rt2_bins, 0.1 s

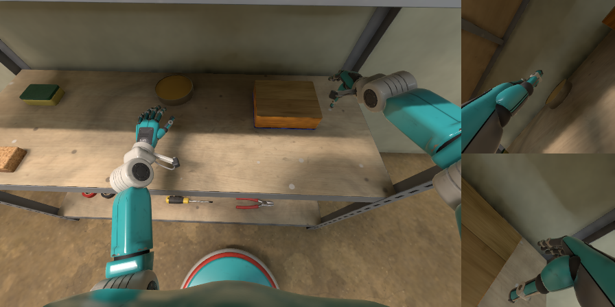R 557 -255 93, 33 10 -94, 94 -6 32, 63, tips 10 -8 81, 14 69 82, 3 70 83, -8 70 80, -19 69 68. L 448 187 57, 69 -2 -72, -72 -3 -69, 12, tips 45 -58 57, 20 -77 77, 4 -82 82, -13 -77 78, -28 -65 67. Head 2 60. Camera 161 2 437, 50 2 -87, 4 -100 0

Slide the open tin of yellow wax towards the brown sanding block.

0 128 128 128 128 128 128 0 128 128 128 128 128 128 128 128 128 128 128 128 128 128 128 138 125 128 140 134 125 207 128 128 128 128 128 128 128 128 128 128 128 128 128 128 128 128 128
